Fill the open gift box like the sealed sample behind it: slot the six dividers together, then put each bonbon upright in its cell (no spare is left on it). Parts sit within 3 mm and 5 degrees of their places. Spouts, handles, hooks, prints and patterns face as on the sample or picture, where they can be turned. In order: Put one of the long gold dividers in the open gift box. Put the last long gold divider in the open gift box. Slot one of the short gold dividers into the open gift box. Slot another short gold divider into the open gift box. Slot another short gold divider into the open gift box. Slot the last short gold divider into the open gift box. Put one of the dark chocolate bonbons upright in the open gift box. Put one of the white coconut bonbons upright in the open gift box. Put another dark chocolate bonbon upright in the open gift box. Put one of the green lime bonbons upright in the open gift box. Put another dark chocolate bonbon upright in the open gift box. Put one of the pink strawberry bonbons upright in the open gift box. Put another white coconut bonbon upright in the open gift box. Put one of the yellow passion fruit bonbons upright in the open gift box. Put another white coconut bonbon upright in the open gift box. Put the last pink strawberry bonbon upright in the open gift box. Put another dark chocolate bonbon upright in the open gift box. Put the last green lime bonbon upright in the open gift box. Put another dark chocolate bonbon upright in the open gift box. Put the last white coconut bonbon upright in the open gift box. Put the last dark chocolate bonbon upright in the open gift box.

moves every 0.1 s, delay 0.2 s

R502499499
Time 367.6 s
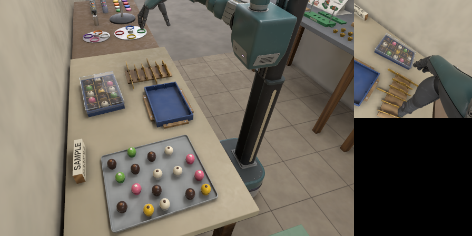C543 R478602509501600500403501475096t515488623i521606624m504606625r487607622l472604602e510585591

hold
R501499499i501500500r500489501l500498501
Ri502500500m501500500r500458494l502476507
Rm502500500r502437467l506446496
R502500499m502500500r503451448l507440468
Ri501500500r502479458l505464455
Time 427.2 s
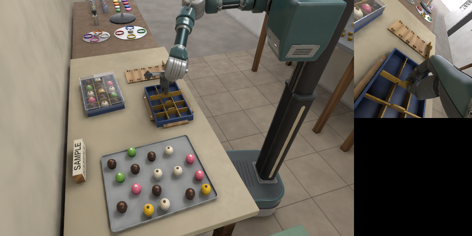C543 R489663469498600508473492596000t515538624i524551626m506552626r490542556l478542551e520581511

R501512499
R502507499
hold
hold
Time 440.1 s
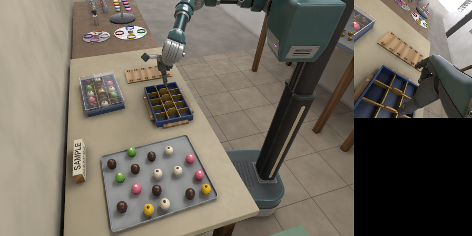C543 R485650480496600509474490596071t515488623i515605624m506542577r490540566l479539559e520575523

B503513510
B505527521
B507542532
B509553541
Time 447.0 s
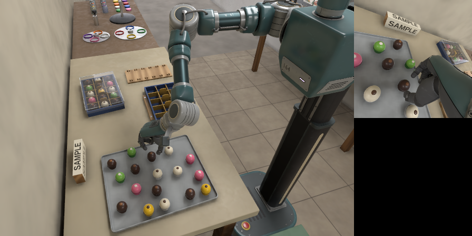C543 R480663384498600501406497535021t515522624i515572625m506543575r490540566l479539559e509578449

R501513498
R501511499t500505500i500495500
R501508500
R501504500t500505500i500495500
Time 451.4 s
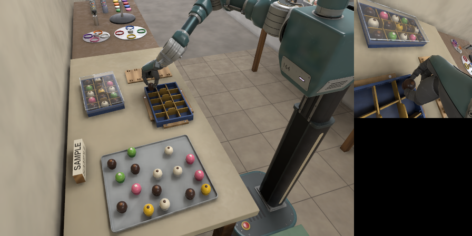C543 R472662482498600501411497545014t516527624i515567626m506545564r490542557l478542552e544577527

R501508499
Rt500505499i500495499
Rt500502500i500498500
Rt500499500i500501500
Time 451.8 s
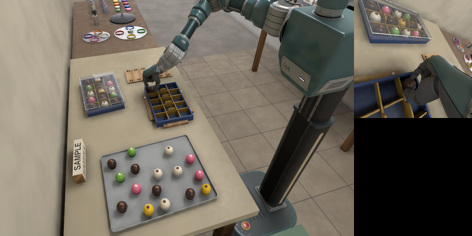C543 R472667482498600501411497545014t516527624i515567626m506545564r490542557l478542552e542578526

Rt500499500
Rt500498500i500502500
Rt500497500i500502500
hold
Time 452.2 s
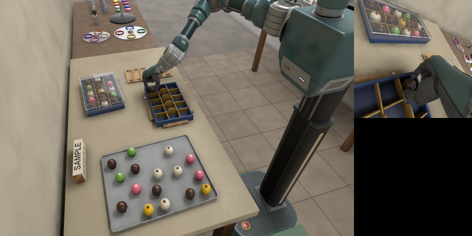C543 R472668482498600501411497545016t516526624i515569626m506545564r490542557l478542552e542578526

Rt501496500
hold
Rt501496500
hold
R502498499
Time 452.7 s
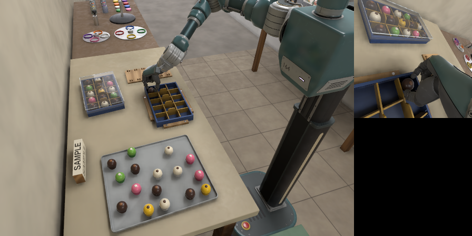C543 R472668482498600501411497545018t516524624i515570626m506545564r490542557l478542552e542578526

R502497499
Rt502496501
hold
hold
R501492499
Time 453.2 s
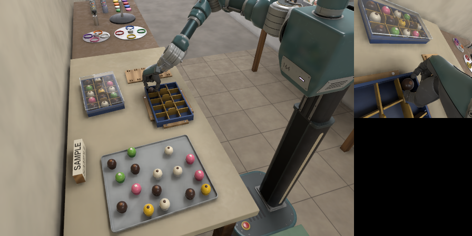C543 R472667482498600501411497545020t516523624i515571626m506545564r490542557l478542552e543578526

R501485499500499500500t500501500i500497499m500499510r501498509l501497507
R501485499500495500500t499503500i500495499
R502491500500490500500t499508498i501491498m500500505r500500504l500499503
R502496500500485500500t499502500i500499500m500500503r500500502l500500502
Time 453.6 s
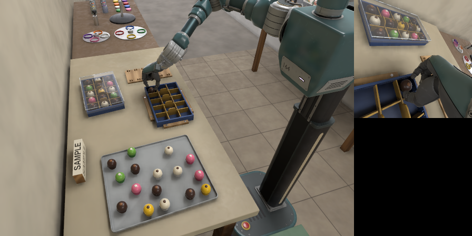C543 R472664482498600501410497544020t516522625i515569625m507543570r490540562l479539556e544577527

R501498500500482501500t500502500i500499500m500500501
R501499500500481501500t500505499i500497499m500500499r500500499l500500499
R502499500500482500500t499500500i500501500m500500501r500500501l500500501
R502499499500482500500i499504501r500500501l500500501
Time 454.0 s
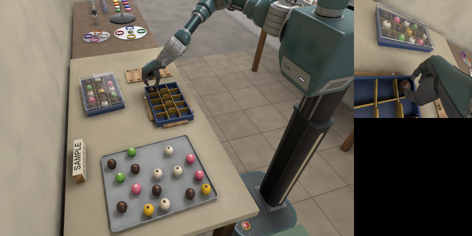C543 R472662482497600501403497524013t516526624i516565625m507543574r490540566l479539559e548577530

R502500499500481500500
R501500499500481500500
R501499499500481500500
R501499499500481500500
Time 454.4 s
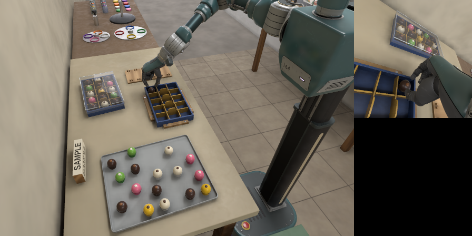C543 R472662482498600500400498498014t515526624i515568625m507543575r490540566l478539560e553578533

R502499499500481500500
R502499500500482500500
R502499499500484500500
R502500499500488501500
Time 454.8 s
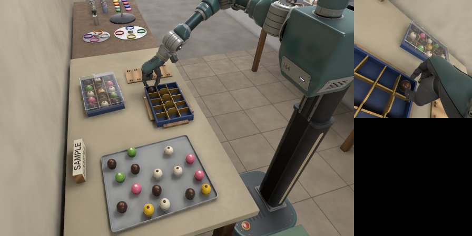C543 R472662482498600499404498472015t515526624i515568626m507543575r490540566l478539560e556578534

R501499498500491501500
R501499499
R501499499
hold
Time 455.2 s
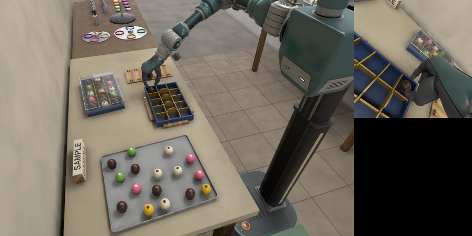C543 R472662482497600499410497457015t515526624i515568626m507543575r490540566l478539560e557578534

hold
hold
hold
R503500499
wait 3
R502505499
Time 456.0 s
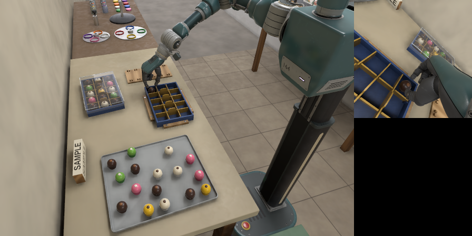C543 R473662482498600499410497457015t515526624i515568626m507543575r490540566l478539560e557578534

R502509499500499499500
R503508500
R504503501
R505500502
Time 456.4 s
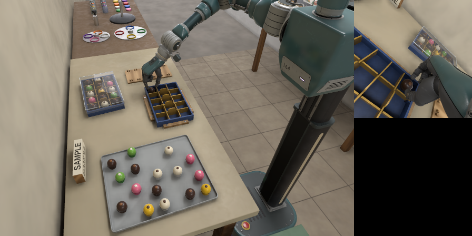C543 R473665482498600499410498457015t515526624i515568626m507543575r490540566l478539560e556578534

R505499501
hold
hold
R500497498
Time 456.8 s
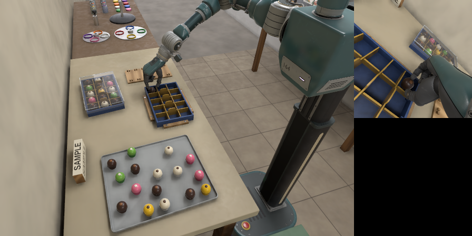C543 R474665483498600499410498457015t515526624i515568626m507543575r490540566l478539560e557578535

R500495498
hold
R502497499
hold
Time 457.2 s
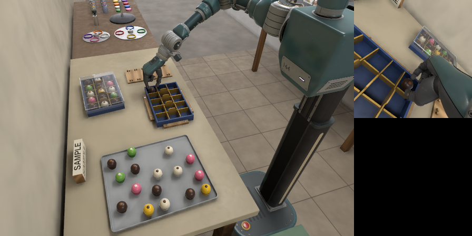C543 R474664483498600499410498456015t515526624i515568626m507543575r490540566l478539560e557578535

hold
hold
R502491497500501501500t500496500i500504500
R503483491500503501500
R507481475501507500500
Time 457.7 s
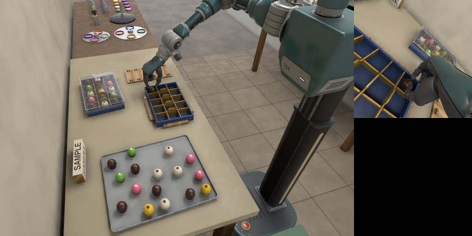C543 R474664483498600499410498456015t515526624i515568626m507543575r490540566l478539560e557578535

R511486458501512500500
R514493446500515500500
R515497442499517500500
R515499441499517500500e457498473
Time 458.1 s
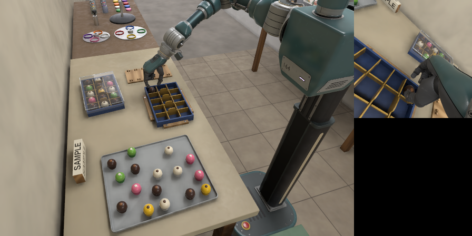C543 R476658474498600500406498465020t515522624i515572626m507543575r490540566l478539560e556577534

R515499441500518500500e451497464
R515499441500518500500
R516500441500517500500
R516500441500517500500
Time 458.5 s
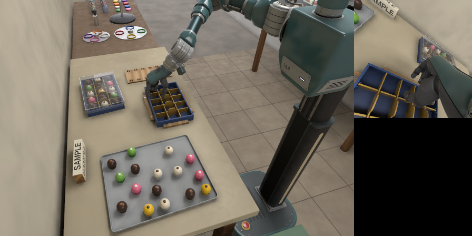C543 R481657451498600500401498487020t515522624i515572626m507543575r490540566l478539560e540577524

R516500442500517500500
R515499442500517500500
R515500442500517500500e469510431
R515499441500517500500e475509428
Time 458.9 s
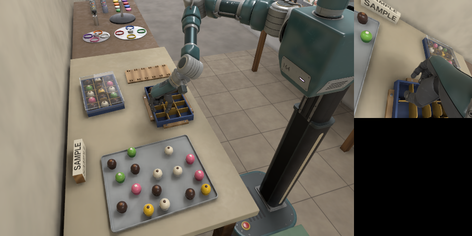C543 R486657427498600500401498511020t515522624i515572626m507543575r490540566l478539560e521579502

R515500442500517500500
R515505446500516500500
R513510452500514500500
R509515468500509500500
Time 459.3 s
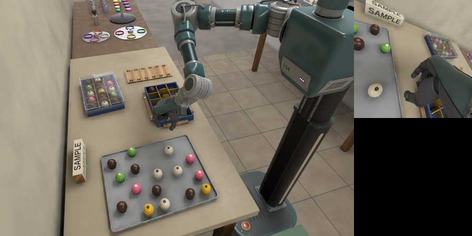C543 R492657404497600501406497534020t515522624i515572626m507543575r490540566l478539560e510583473

R504518485500504500500
R502513498
R501505500
R501500500500500500500
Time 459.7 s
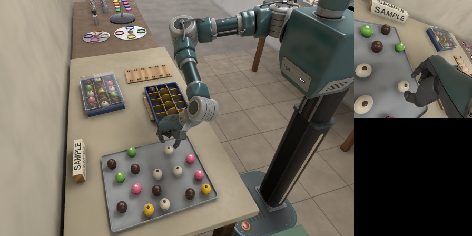C543 R495663390498600502412497547020t515522624i515572626m507543575r490540566l478539560e509590456

hold
hold
hold
hold
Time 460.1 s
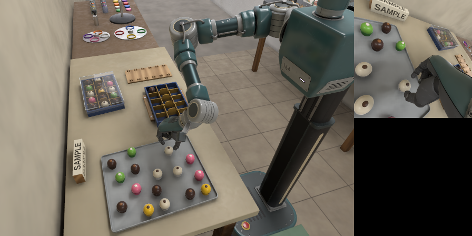C543 R495664391498600501412497547020t515522624i515572626m507543575r490540566l478539560e509591456

R500499500
hold
hold
hold
R501508499
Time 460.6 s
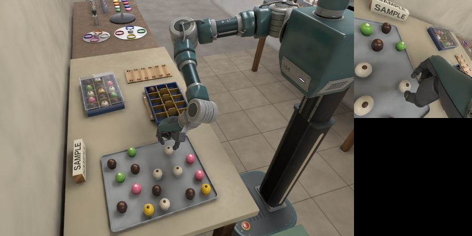C543 R495664391498600501412497547020t515522624i515572626m507543575r490540566l478539560e509590456

R500515499t500503501i500496500
R500516499t500505501i500494500
R500508499t500505500i500494500
R501503499t500506500i500494500
Rt501505499i501496499m500500499r500500499
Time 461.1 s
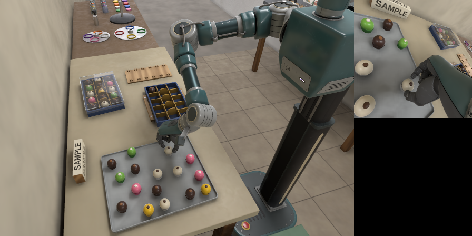C543 R494669390498600501412497547017t515524625i515569626m507543575r490540566l478539560e510593455

Rt501509498i501492498m500500497r500500497l501500498
hold
Rt501509498i501491498m500500497r500500497l501500497
R502495500m500500497r500500497
R502486500m500500497r500500497l500500497
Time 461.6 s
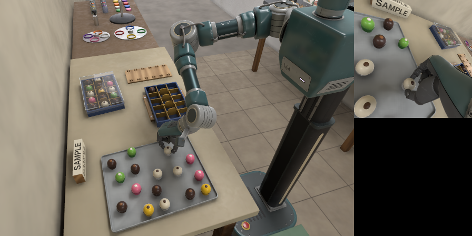C543 R494669390498600501412497547013t515527625i515567626m507543572r490540564l479539558e510593455

R500472502
R500459508m500500497r500501497l500501498
R499461522
R497475540m500500497l500501498
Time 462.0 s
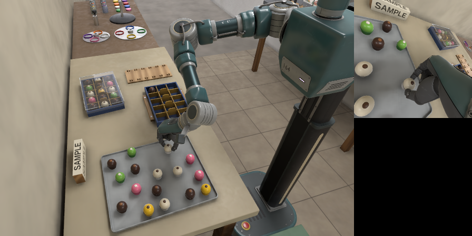C543 R494664391498600501412497547013t515527625i515566626m507543569r491540561l479539555e509590456

R495490553m500501498r499501499
R495497558
R495500558
R495500558
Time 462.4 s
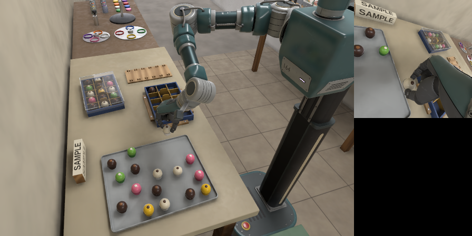C543 R493653405498600501412497547013t515527625i515566626m507544565r490541558l479540553e509583471

R495499558
R496499558
R495500558
R495500558
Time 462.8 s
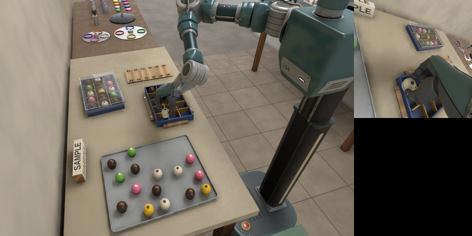C543 R491653428498600501412498547013t515527625i515566626m507544565r490541558l479540553e517580495

R495499558
R495499558
R495499558501500501500
R495499558
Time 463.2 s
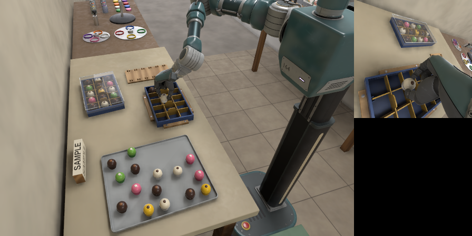C543 R488653452498600501412498547013t515527625i515566626m507544565r490541558l479540553e531579516

R495502556
R495508551
R497514539
R499518521
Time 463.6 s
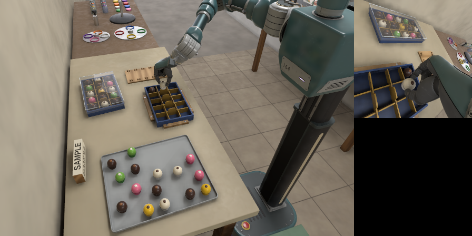C543 R486654476498600501412497547013t515527625i515566626m507544565r490541558l479540553e550578531

R500516506
hold
hold
hold
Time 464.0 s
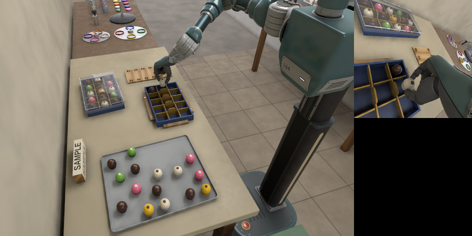C543 R485659487498600501411497546013t515527625i515566626m507544565r490541558l479540553e556579534

hold
R501505498
R501512497
R502515497
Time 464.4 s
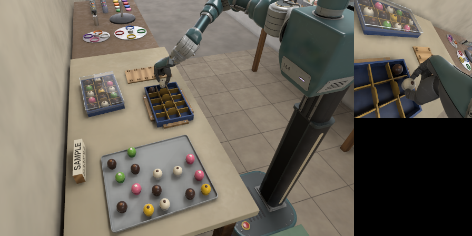C543 R485661487498600502412497547013t515527625i515566626m507544565r490541558l479540553e556579534

R502513498
R502508499
R501504499t500506499i501493499r500501499l500501500
Rt500502500i500498500r500501500
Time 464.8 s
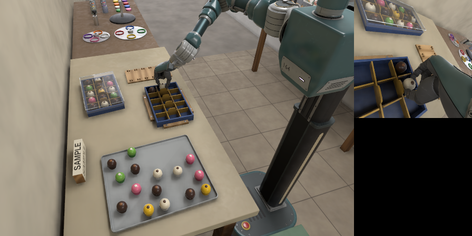C543 R485666486498600502412497547013t515527625i515566626m507544565r490541558l479540553e554580533

Rt500499500i500501500r500499500l500499500
Rt501499500r500499500l500499500
Rt500498500i500501500
Rt501497500i500502500
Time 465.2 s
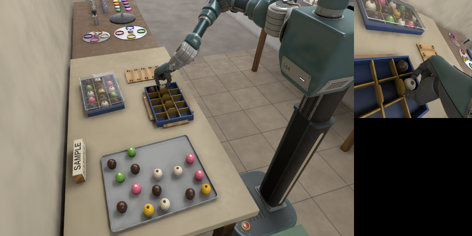C543 R485667486498600502412497547015t514526625i515568626m507544565r490542558l478541553e553581533

Rt501495500i500503499
Rt501495500
Rt501495500i500501500
R502500499t501495500
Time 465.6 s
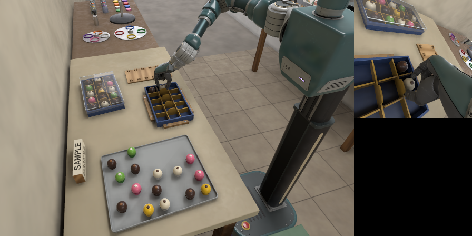C543 R485667486498600502412497547017t514525624i515570626m507544565r490541558l478540553e553581533

hold
R502499499t501495501
R502498499
R501497499
Rt502496501
hold
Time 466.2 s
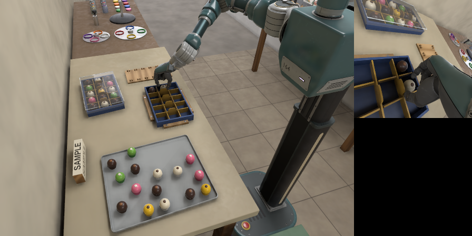C543 R485667486498600502412497547020t514523624i515571626m507544565r490541558l478540553e553581533

Rt500502500
Rt499504500m500499504r500500502l501499503
R501495500m500499505l501499504
R501487500
